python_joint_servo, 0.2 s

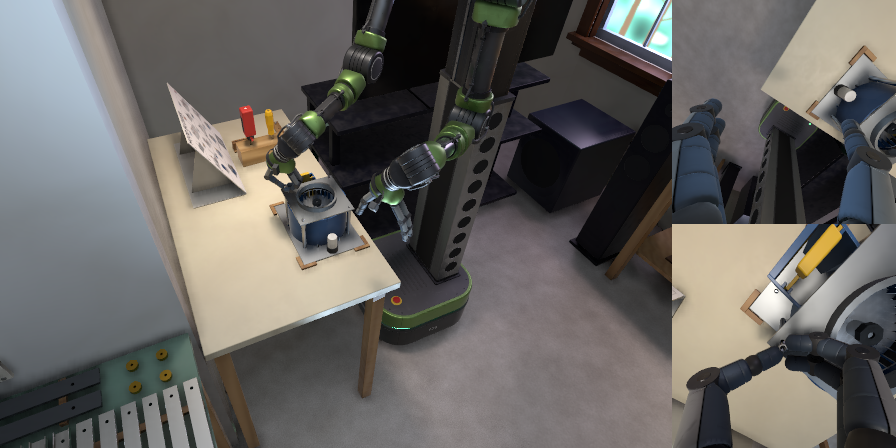R joints -32 24 59 -40 -78 -102, 560 -6 935, -7 -6 -100, -75 66 2, 2, tips 0 -10 129, 12 10 131, -12 8 130. L joints 33 -6 114 42 -105 100, 402 342 1039, 0 -1 -100, 50 -86 1, 126, tips 0 75 146, 12 -74 146, -12 -74 147. Torso joints 823. Base. Camera 857 1047 1867, -29 -64 -71, -91 41 1
right.servo_j([-0.555, 0.413, 1.029, -0.694, -1.357, -1.776])
right.gripper.move(0.002)
right.move_thumb(0.000, -0.010, 0.129)
right.move_index(0.012, 0.010, 0.131)
right.move_middle(-0.012, 0.008, 0.130)
left.servo_j([0.573, -0.101, 1.991, 0.736, -1.839, 1.748])
left.gripper.move(0.126)
left.move_thumb(0.000, 0.075, 0.146)
left.move_index(0.012, -0.074, 0.146)
left.move_middle(-0.012, -0.074, 0.147)
torso.move(0.823)
base.move(0.000, 0.000, 0.000)

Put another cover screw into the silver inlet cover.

right.servo_j([-0.555, 0.416, 1.021, -0.695, -1.352, -1.773])
right.gripper.move(0.000)
right.move_thumb(0.000, -0.009, 0.129)
right.move_index(0.012, 0.008, 0.130)
